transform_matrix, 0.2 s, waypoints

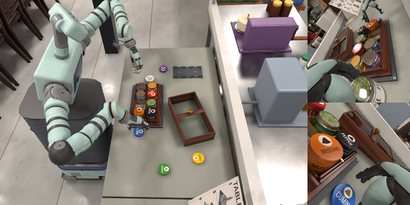R 463 -253 843, 0 0 -100, 100 8 0, 72, tips 13 -3 104, 20 81 107, 5 82 106. L 431 137 914, 0 1 -100, -63 77 1, 44, tips 13 -10 105, 21 -66 105, 5 -67 105. Base. Camera 617 -945 1873, -6 64 -77, 100 3 -5
right matrix: -0.083 0.997 0.001 0.463 0.997 0.083 0.001 -0.253 0.001 0.001 -1.000 0.843; gripper: 0.072; thumb: 0.013 -0.003 0.104; index: 0.020 0.081 0.107; middle: 0.005 0.082 0.106
left matrix: -0.774 -0.633 -0.003 0.431 -0.633 0.774 0.009 0.137 -0.003 0.009 -1.000 0.914; gripper: 0.044; thumb: 0.013 -0.010 0.105; index: 0.021 -0.066 0.105; middle: 0.005 -0.067 0.105
base: 0.000 0.000 0.000

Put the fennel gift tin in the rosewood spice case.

right matrix: -0.088 0.996 0.005 0.463 0.996 0.088 0.005 -0.253 0.004 0.005 -1.000 0.844; gripper: 0.071; index: 0.020 0.084 0.105; middle: 0.005 0.081 0.105
left matrix: -0.757 -0.653 0.002 0.440 -0.653 0.757 -0.002 0.073 0.000 -0.003 -1.000 0.924; gripper: 0.029; thumb: 0.016 -0.047 0.093; index: 0.018 -0.047 0.101; middle: 0.005 -0.048 0.099
